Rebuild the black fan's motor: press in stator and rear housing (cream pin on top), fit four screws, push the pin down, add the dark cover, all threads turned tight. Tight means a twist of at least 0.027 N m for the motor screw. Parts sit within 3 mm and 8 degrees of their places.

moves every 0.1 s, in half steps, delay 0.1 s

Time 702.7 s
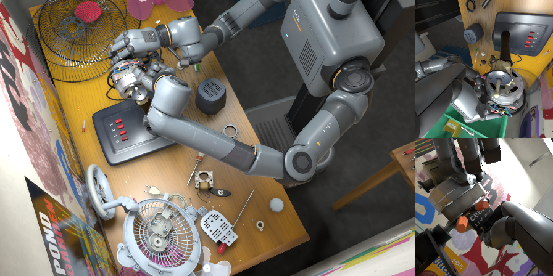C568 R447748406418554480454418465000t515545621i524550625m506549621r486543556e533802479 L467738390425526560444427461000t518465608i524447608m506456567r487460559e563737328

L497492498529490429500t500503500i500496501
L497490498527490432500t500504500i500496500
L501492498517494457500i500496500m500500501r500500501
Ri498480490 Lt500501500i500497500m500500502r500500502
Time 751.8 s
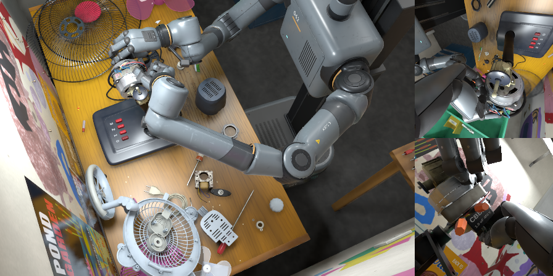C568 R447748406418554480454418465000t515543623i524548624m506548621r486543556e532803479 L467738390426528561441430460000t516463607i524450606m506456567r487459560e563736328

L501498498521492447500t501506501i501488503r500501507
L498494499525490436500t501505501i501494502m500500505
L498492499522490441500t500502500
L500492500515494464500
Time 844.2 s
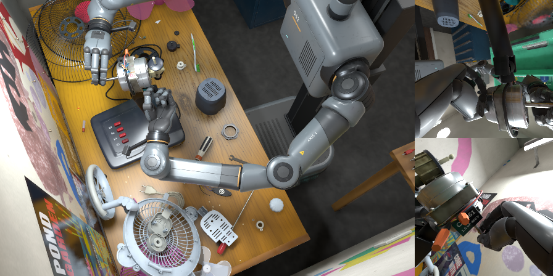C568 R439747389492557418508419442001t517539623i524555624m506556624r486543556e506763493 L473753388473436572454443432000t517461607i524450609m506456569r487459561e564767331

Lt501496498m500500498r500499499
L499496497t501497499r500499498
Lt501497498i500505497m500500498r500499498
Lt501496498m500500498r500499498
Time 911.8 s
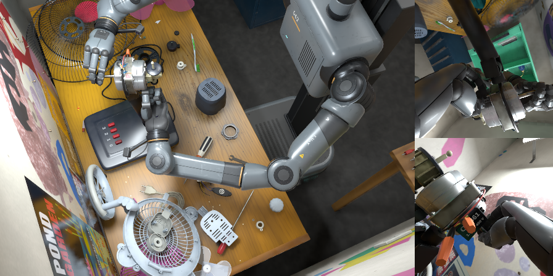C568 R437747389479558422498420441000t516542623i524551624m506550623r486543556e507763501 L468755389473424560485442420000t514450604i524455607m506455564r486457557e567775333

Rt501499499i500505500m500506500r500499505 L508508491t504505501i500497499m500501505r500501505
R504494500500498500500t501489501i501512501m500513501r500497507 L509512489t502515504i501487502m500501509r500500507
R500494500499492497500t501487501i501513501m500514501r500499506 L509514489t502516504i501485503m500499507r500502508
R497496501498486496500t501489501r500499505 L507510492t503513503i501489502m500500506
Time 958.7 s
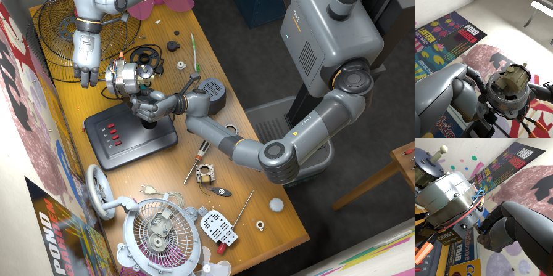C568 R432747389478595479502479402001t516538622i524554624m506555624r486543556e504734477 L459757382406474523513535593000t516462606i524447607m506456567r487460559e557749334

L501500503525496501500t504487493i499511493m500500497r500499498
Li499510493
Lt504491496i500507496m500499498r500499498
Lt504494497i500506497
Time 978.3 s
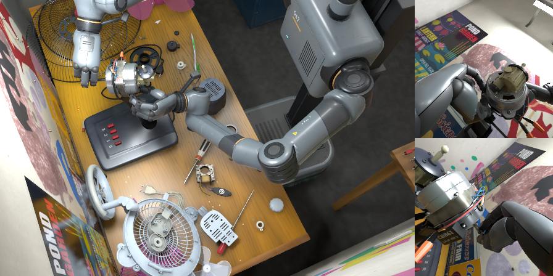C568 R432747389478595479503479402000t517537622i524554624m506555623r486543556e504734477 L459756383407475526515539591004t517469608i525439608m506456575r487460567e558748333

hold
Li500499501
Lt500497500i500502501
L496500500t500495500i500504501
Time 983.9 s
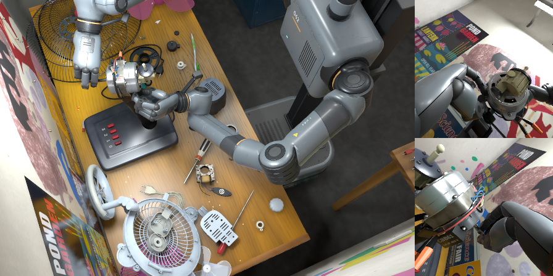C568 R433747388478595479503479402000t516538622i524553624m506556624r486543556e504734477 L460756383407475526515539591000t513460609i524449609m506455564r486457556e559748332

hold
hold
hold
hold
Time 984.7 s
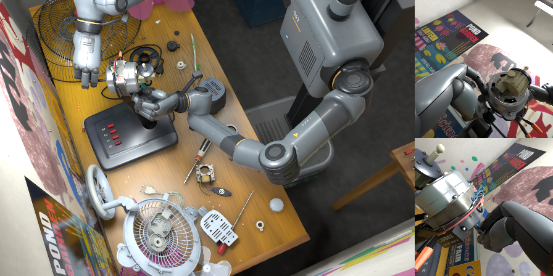C568 R433747388478595479503479402000t516538622i524553624m506556624r486543556e504734477 L460756383407475526515539591000t514460609i524449609m506455564r486457556e559748332

Rt504527488m500485493
hold
hold
hold
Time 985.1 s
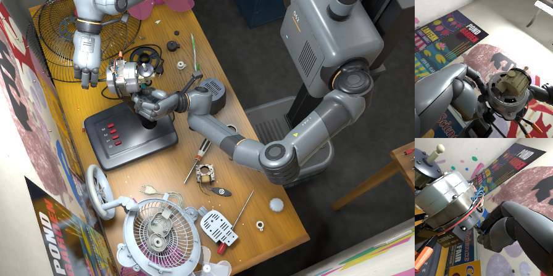C568 R433747388478595479503479402000t517538622i524553624m506556624r486543556e504734477 L460756383407475526515539591000t514460609i524449609m506455564r486457556e559748332

hold
hold
hold
Lt514471473
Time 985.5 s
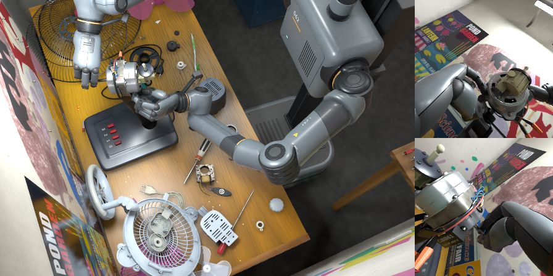C568 R433747388478595479503479402000t517538622i524553624m506556624r486543556e504734477 L460756383407475526515539591000t514460609i524449609m506455564r486457556e559748332

hold
hold
L505496503
hold
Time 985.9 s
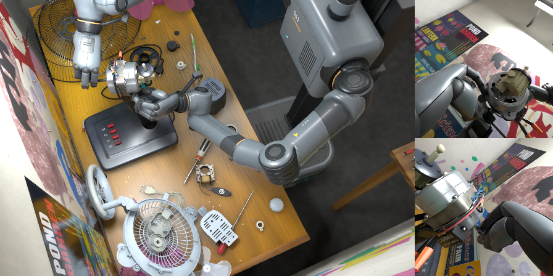C568 R433747388478595479503479402000t517538622i524553624m506556624r486543556e504734477 L460756383407475526515539591000t514460609i524449609m506455564r486457556e559748332

hold
hold
hold
hold
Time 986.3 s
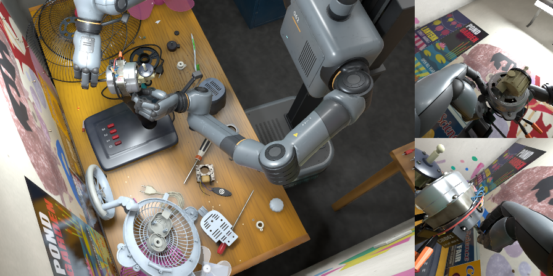C568 R432747388478595479503479402000t517538622i524553624m506556624r486543556e504734477 L460756383407475526515539591000t514460609i524449609m506455564r486457556e559748332

hold
hold
hold
hold
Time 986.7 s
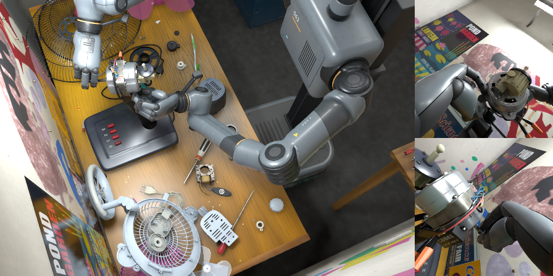C568 R432747388478595479503479402000t517538622i524553624m506556624r486543556e504734477 L460756383407475526515539591000t514460609i524449609m506455564r486457556e559748332

hold
hold
hold
hold
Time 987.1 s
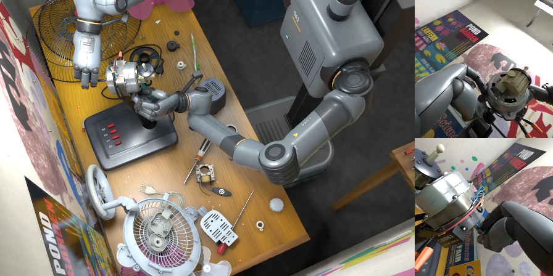C568 R432747388478595479503479402000t517538622i524553624m506556624r486543556e504734477 L460756383407475526515539591000t514460609i524449609m506455564r486457556e559748332

hold
hold
hold
hold
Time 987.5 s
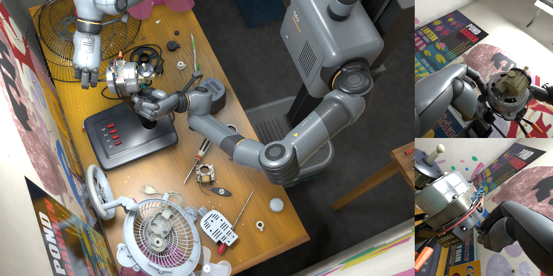C568 R432747388478595479503479402000t517538622i524553624m506556624r486543556e504734477 L460756383407475526515539591000t514460609i524449609m506455564r486457556e559748332

hold
hold
hold
hold
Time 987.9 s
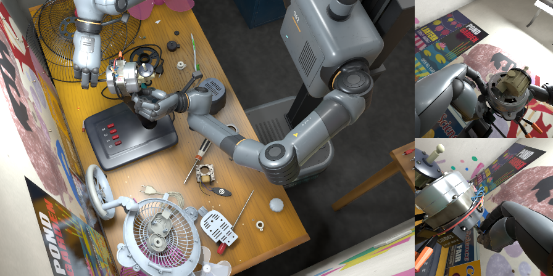C568 R432747388478595479503479402000t517538622i524553624m506556624r486543556e504734477 L460756383407475526515539591000t514460609i524449609m506455564r486457556e559748332

hold
hold
hold
hold
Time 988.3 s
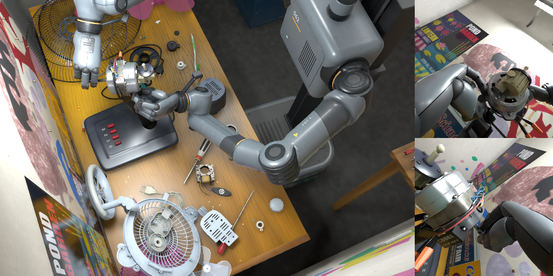C568 R432747388478595479503479402000t517538622i524553624m506556624r486543556e504734477 L460756383407475526515539591000t514460609i524449609m506455564r486457556e559748332

hold
hold
hold
hold
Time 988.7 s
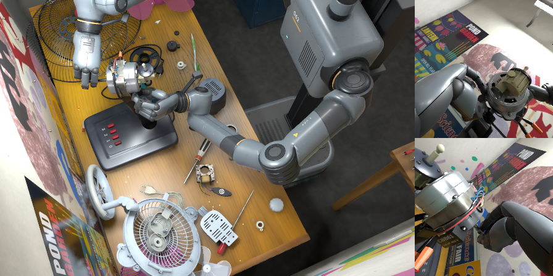C568 R432747388478595479503479402000t517538622i524553624m506556624r486543556e504734477 L460756383407475526515539591000t514460609i524449609m506455564r486457556e559748332

hold
hold
hold
hold
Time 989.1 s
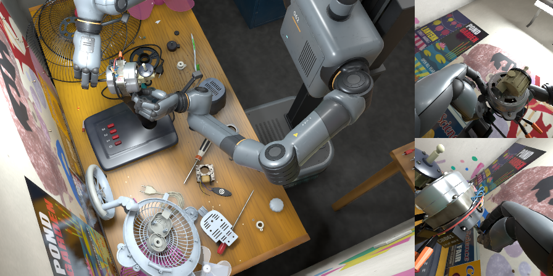C568 R432747388478595479503479402000t517538622i524553624m506556624r486543556e504734477 L460756383407475526515539591000t514460609i524449609m506455564r486457556e559748332

hold
hold
hold
hold
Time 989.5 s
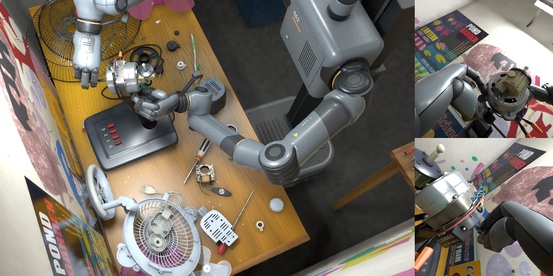C568 R432747388478595479503479402000t517538622i524553624m506556624r486543556e504734477 L460756383407475526515539591000t514460609i524449609m506455564r486457556e559748332

hold
hold
hold
hold
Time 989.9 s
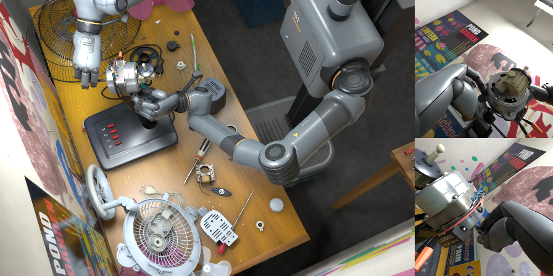C568 R432747388478595479503479402000t517538622i524553624m506556624r486543556e504734477 L460756383407475526515539591000t514460609i524449609m506455564r486457556e559748332

hold
hold
hold
hold
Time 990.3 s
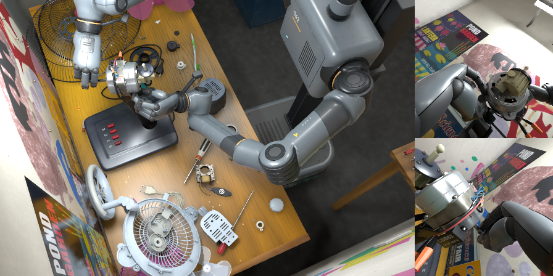C568 R432747388478595479503479402000t517538622i524553624m506556624r486543556e504734477 L460756383407475526515539591000t514460609i524449609m506455564r486457556e559748332

Rt505527488m500484491
hold
hold
hold
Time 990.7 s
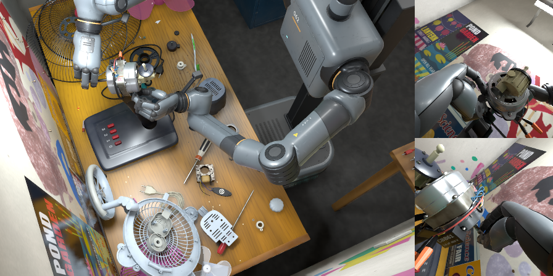C568 R432747388478595479503479402000t517537623i524553624m506555623r486543556e504734477 L460756383407475526515539591000t514460609i524449609m506455564r486457556e559748332

hold
hold
hold
hold
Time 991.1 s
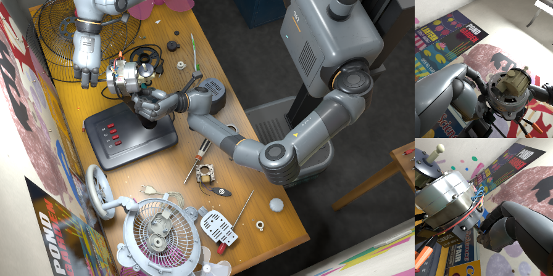C568 R432747388478595479503479402000t517537623i524553624m506555623r486543556e504734477 L460756383407475526515539591000t514460609i524448609m506455564r486457556e559748332

hold
L508496502
hold
L510496503
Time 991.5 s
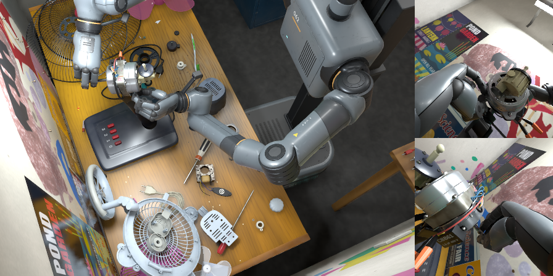C568 R433747388478595479503479402000t517537623i524553624m506555623r486543556e504734477 L460756383407475526515539591000t514460609i524449609m506455564r486457556e559748332

hold
hold
hold
L511496502
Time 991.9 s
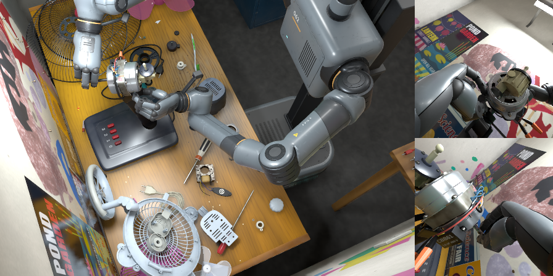C568 R433747388478595479503479402000t517537623i524553624m506555623r486543556e504734477 L461756383407475526515539591000t514460609i524449609m506455564r486457556e559748332

hold
L512496503
L513496501
Rt503527488i499486494m500485493
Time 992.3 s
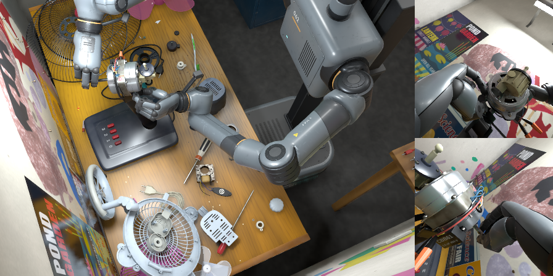C568 R433747388478595479503479402000t517537623i524553624m506555623r486543556e504734477 L461756383407476526515539591000t514460609i524449610m506455564r486457556e559748331

hold
hold
L513496498
L514494499i499526474
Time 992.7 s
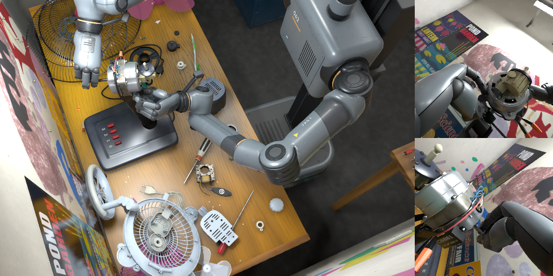C568 R433747388478595479503479402000t517537623i524553624m506556624r486543556e504734477 L461756383407476526516539591000t514460609i524449610m506455564r486457556e559748331

hold
R494502506 L516494500
hold
hold
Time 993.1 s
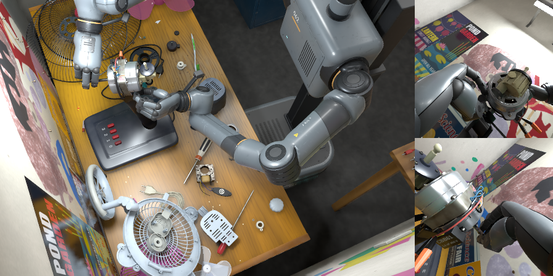C568 R433746388478595479503479402000t517537623i524553624m506556624r486543556e504733477 L461756383407476527516539591000t514460609i524448610m506455564r486457556e559748331

Lt509472476i498525474
hold
Lt510470475i498527472
hold
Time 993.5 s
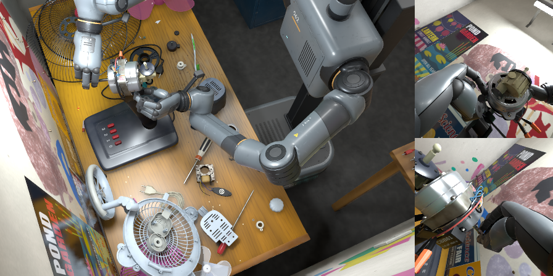C568 R433746388478595479504479402000t517537623i524553624m506556624r486543556e504733477 L461756383407476527516539591000t513460609i524449610m506455564r486457556e559748331

L515496498
L517494499
L517494499
Rt504525489i499489495m500485492 Lt508484488i499518481
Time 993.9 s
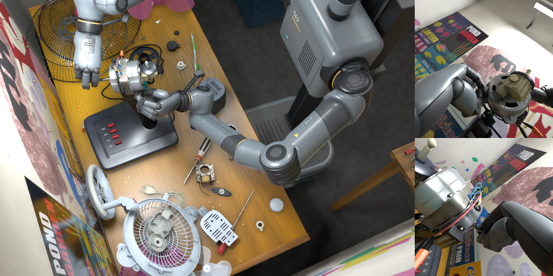C568 R433748388478595480503480402000t517542621i524550623m506551622r486543556e504734477 L463754383407474526515539591000t514445600i523459604m506455564r486457556e560747331

Rt504525488i499488495m500490495 Lt508484490
Rt503518492i499490496m500494497
R501494498t503516493i499490496
hold
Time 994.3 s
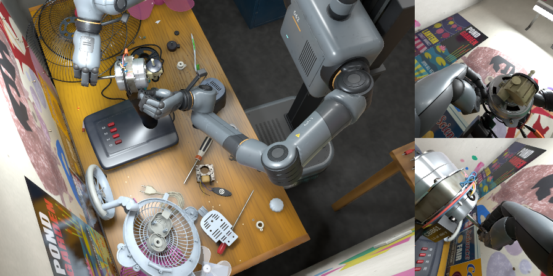C568 R432748389478595479502479402000t516543621i524551624m506549622r486543556e504734477 L463754383407474526515539591000t514443601i523459605m506455564r486457556e560747330

hold
hold
hold
hold
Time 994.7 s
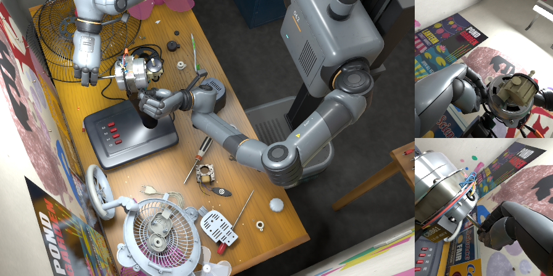C568 R432747389478595479502479402000t516543622i524551624m506549622r486543556e504734477 L464754383407474526515539591000t514442601i523459604m506454564r486457556e560747330

Lt507489491i499515484m500500498r500499499
Lt506493494i499512487r500499498
Lt505497497i500508490m500499497r500499498
Lt504500500i500505494r500499498
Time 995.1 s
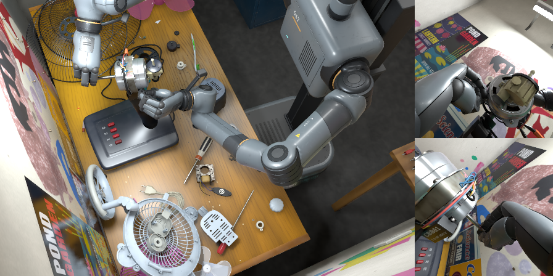C568 R432747389478595479502479402000t516543622i524551624m506549622r486543556e504734477 L464754383407474526515539591000t514443601i523459605m506454563r486456555e560747330

Lt503504502i500501496m500499498r500499498
Lt502508504i500498499m500499498
Rt503517493 Lt501510506i500495501m500500499r500499500
Rt503519492i499489495m500493496 Lm500502503r500500503
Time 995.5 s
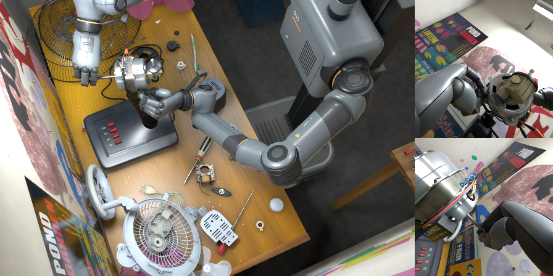C568 R432748389478595479502479402000t516543622i524551624m506549622r486543556e504734477 L463754384407475526515539591000t514447602i524456605m506453560r486457554e560747330

Rt504521490i499487494m500492495 Lt500509505i500496501m500502505r500501504
Rt504524488i499486494m500490494 Li500496501m500502506r500502505
Rt505525487i499485493 L503504499m500501504
Rm500489494 Lt499509504i500495501m500500503r500501503
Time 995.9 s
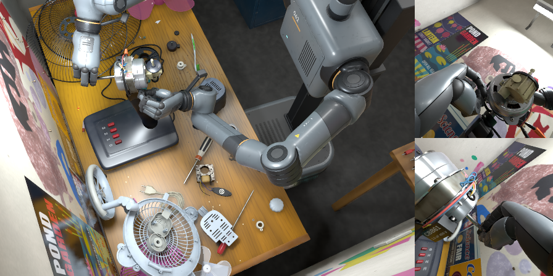C568 R432748389478595479502479402000t516543622i524551624m506549622r486543556e504734477 L464755383407475526515539591000t514448602i524455605m506456566r487458559e560747330

Rt505525487 Lm500500502
Lt499509504
Rt504521490i499487494m500492495 Lt499513505i501490504m500500503r500500502
Rt503517493i499489496m500494497 Lt500511504i501491504m500500503r500501503
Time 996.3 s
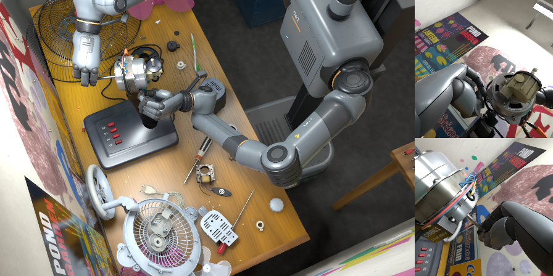C568 R432748389478595479502479402000t516543622i524551624m506548622r486543556e504734477 L463755383407475526515539591000t512452603i524453605m506456568r487459561e560748330

Lt500507502i500494503
Rt504521490i499487494m500492495 Lt503492495i500506496r500500501
Rt504524488i499485493m500491494 Lt506480487i499517488m500500498r500499498
Rt505527486i499484492m500489493 Lt508474480i498523480m500500497r500500497
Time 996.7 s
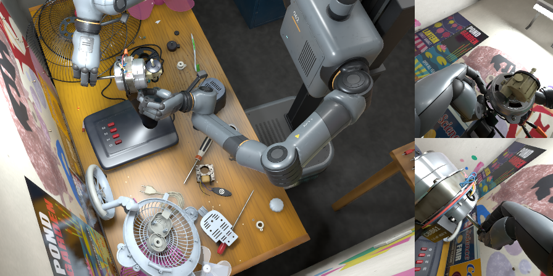C568 R432747389478595479502479402000t516543622i524551624m506548623r486543556e504734477 L464755383407475526515539591000t513456604i524450605m506456571r487459563e560748330

Rm500490494 Lt506481487i499516487m500500497r500500497
Lt501513508i501487510m500500497r500500497
Lt500514509m500501500r500499500
Lt500513507i501487508m500501503r500500503
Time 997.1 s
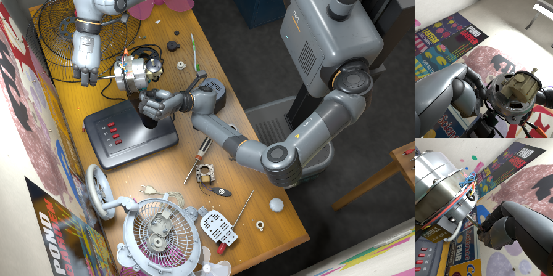C568 R432748389478595479502479402000t516543622i524550624m506548622r486543556e504734477 L464755383407475526515539591000t513451602i524457602m506455567r487459559e560748330

Li501489506m500501505r500501505
Lt502498498i500500499m500500498r500499499
Lt503488493i499509494m500500497r500500497
Lt506478485i499518486r500500497
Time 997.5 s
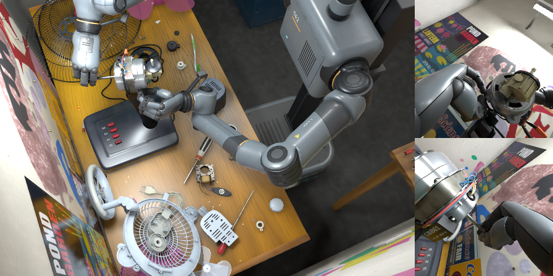C568 R432748389478595479502479402000t516543622i524550624m506548622r486543556e504734477 L464756383407475526515539591000t514458605i524449606m506456569r487459561e560748330

Lt507477482i499520482m500500497r500499497
Lt506484489i499514489r500499497
L503500499t504491494i499507495r500500498
R496498502 L506504494t501501501i500497502m500501502r500501502
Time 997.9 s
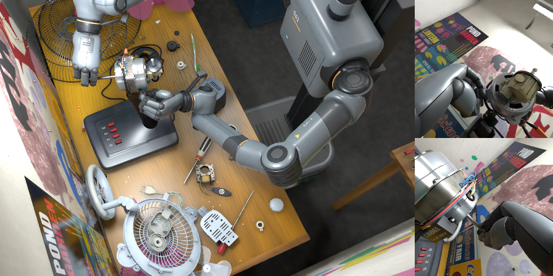C568 R432747389478595479502479402000t516543622i524550624m506548622r486543556e504734477 L464755383407475526515539591000t513447599i524460598m506456566r487458557e560748330

R492500502 L508508491t497516507i501482508m500501504r500501505
R489500503 L507510488t499525509i502475509m500500508r500500507
R489500503 L506510490t500524508r500500506
R488502504 L505506491t502513503i501490503m500500505r500501505
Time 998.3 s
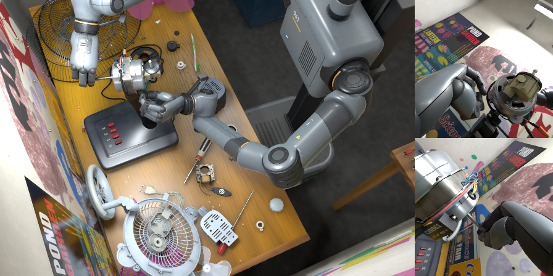C568 R430748389478595479502479402000t516543622i524551624m506548622r486543556e504733474 L465757381407475526515539591000t512465606i525440607m506457572r487459563e561748329

R489502503 L505504496t502503500i500498501m500500502
R491500504 Lt502499499i500501500
R493500503m500490494 Lt502498500i500502500
R493500503
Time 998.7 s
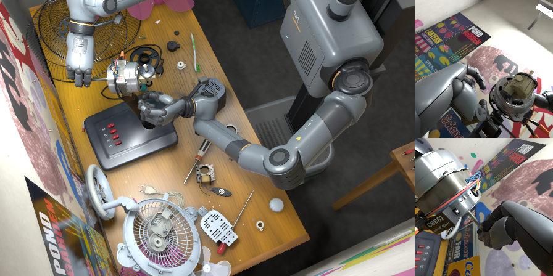C568 R427750389478595479502479402000t516543622i524551624m506548622r486543556e505732470 L465759380407475526515539591009t514471607i526436609m506456575r487460567e562748329

R496498502 Lt502499500
Li500501500
Lt501499500i500501500
Li500501500
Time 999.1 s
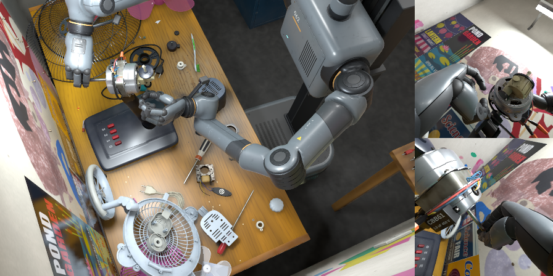C568 R426750389478595479502479402000t517543622i524551624m506547622r486543556e505732469 L465758380407475526515539591007t516470607i525437609m506456575r487460567e562748329

hold
Lt501499500i500501500
hold
hold
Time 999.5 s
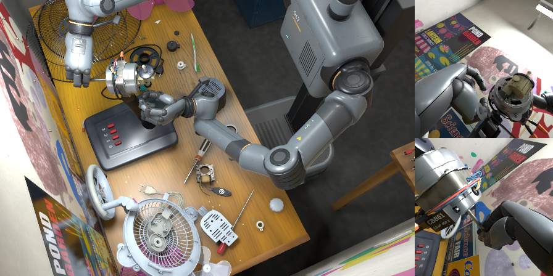C568 R426750389478595479503479402000t517543622i524551624m506547622r486543556e505732469 L465758380407475526515539591005t517469608i525438609m506456575r487460567e562748329

hold
hold
hold
hold
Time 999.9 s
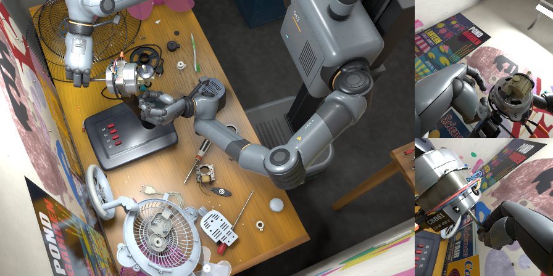C568 R426750389478595479503479402000t517543622i524551624m506547622r486543556e505732469 L465758380407475526515539591005t517469608i525439609m506456575r487460567e562748329

hold
hold
hold
hold
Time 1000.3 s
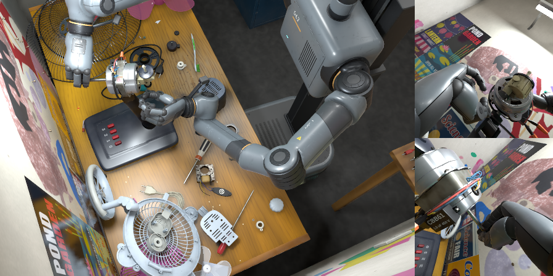C568 R426750389478595479503479402000t517543622i524551624m506547622r486543556e505732469 L465758380407475526515539591005t517469608i525439609m506456575r487460567e562748329

hold
hold
hold
hold
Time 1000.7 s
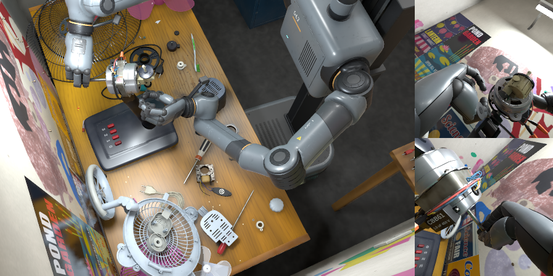C568 R426750389478595479503479402000t517543622i524551624m506547622r486543556e505732469 L465758380407475526515539591005t517469608i525439609m506456575r487460567e562748329

hold
hold
hold
hold
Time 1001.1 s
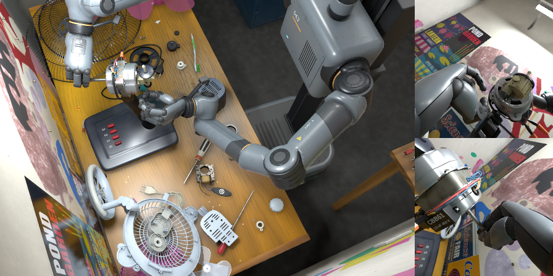C568 R426750389478595479503479402000t517543622i524551624m506547622r486543556e505732469 L465758380407475526515539591005t517469608i525439609m506456575r487460567e562748329

hold
hold
hold
hold
